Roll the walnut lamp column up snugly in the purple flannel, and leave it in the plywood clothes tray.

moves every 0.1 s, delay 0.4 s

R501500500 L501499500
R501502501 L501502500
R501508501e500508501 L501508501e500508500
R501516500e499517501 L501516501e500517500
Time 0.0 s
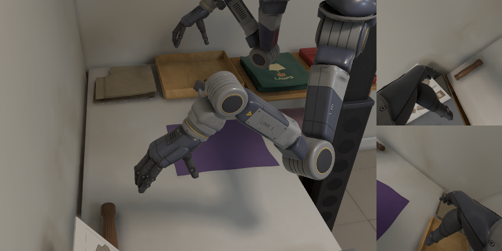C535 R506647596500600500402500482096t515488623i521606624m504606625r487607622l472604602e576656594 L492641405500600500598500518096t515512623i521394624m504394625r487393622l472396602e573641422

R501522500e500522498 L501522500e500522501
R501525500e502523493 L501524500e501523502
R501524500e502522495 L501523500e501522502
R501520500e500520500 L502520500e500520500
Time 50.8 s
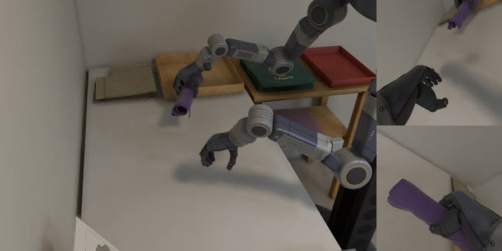C535 R501695585500600499401500515040t517514625i521570626m504568625r487567622l472565609e597670607 L528693477500600500584500446045t515483625i521423625m504423625r487423622l472420609e616677453

R503498553500508500500e505494511
R503498553501508500500e503493511
R503498553501508500500e501492512
R503498553500509501500e500491513
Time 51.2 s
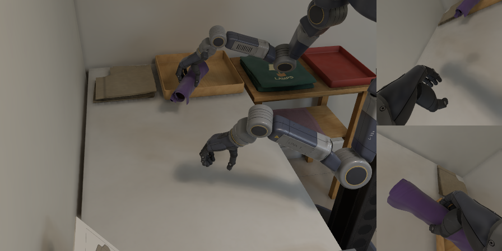C535 R503695609500600500404501527040t517514625i521570626m504568625r487567622l472565609e602669612 L528693477500600500584500446045t515483625i521423625m504423625r487423622l472420609e616677453

R504498554500509501500e499489513
R504498553501508500500e496487513
R503498553501508500500e494486514
R503501551500508500500
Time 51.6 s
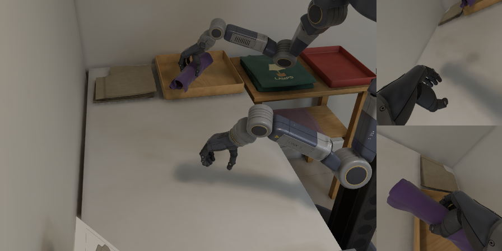C535 R504695632501600500408501539040t517514625i521570626m504568625r487567622l472565609e603666617 L528693477500600500584500446045t515483625i521423625m504423625r487423622l472420609e616677453

R503512544500507500500
R502526533501505501500
R502534518501503501500
R503535504
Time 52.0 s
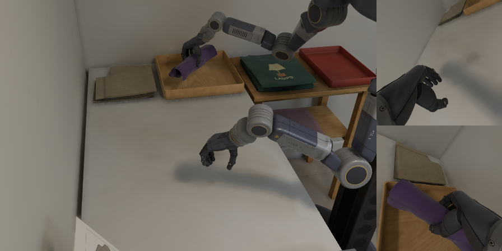C535 R506695656500600499413501550040t517514625i521570626m504568625r487567622l472564609e602661623 L528693477500600500584500446045t515483625i521423625m504423625r487423622l472420609e616677453

R506527495
R509517493501500500500
R510510493
R509507494
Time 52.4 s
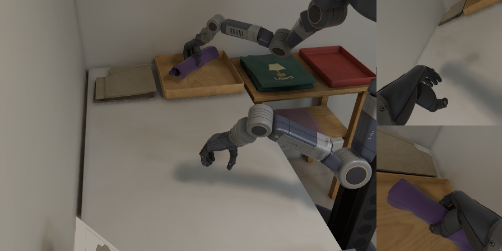C535 R507705672500600499418500557040t517514625i521570626m504568625r487567622l472564609e600659624 L528693477500600500584500446045t515483625i521423625m504423625r487423622l472420609e616677453

R506503496
hold
hold
hold
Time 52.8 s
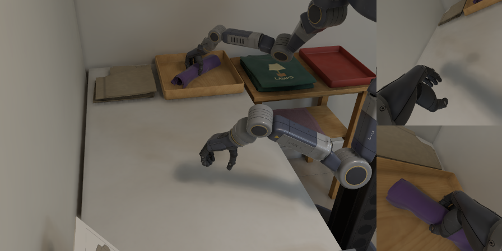C535 R510715669500600500418500557040t517514625i521570626m504568625r487567622l472564609e602663621 L528693477500600500584500446045t515483625i521423625m504423625r487423622l472420609e616677453

hold
R501499499r500497499 Lt500504500i500496500m500496500r500496500l500496500
Rt499511500i500499501m500504501r500507501l500509501 Lt500513500i500488500m500487500r500487500l501491500
Rt498490501i500520502m499523502r500526502l499524500 Lt500520500i500483501m500481501r500484500l500485498
Rt498476499i500533499m500531501r500534501l500535494 Lt501521499i500479500m500477500r500475500l500482495
Rt499473498i500531497m500526500r501525499l500525494 Lt500518498i500485499m500482499r500482500
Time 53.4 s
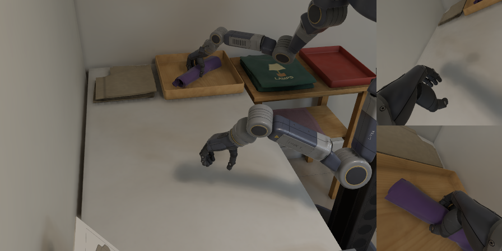C535 R511716669500600500418500557040t517514625i521570626m504568625r487567622l472564609e603664620 L528693477500600500584500446045t515483625i521423625m504423625r487423622l472420609e616677453

Rt500481497m500518498r500517497l502512495 Lm500490499l500492496
R501499500m500509498l501507497 Lt500505499i500495499m500496500l499494497
Rl500505497
Rl499503498
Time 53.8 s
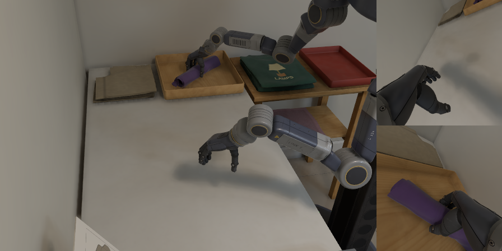C535 R511716669500600500418500557067t515506626i521589628m504588628r487590625l471588609e603664620 L528693477500600500584500446082t515502625i521404626m504404626r487404622l472404607e616677453

Rl500501499
Rl500501500
hold
hold
